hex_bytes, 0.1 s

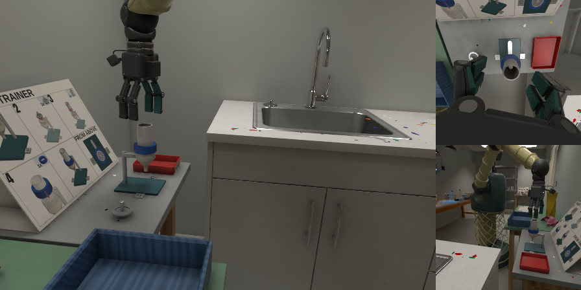R -187 188 825, -1 100 0, 43 1 90, 88. Camera 404, 1 31 95, 100 -4 0

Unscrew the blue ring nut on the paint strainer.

8047FF8488048018D5371
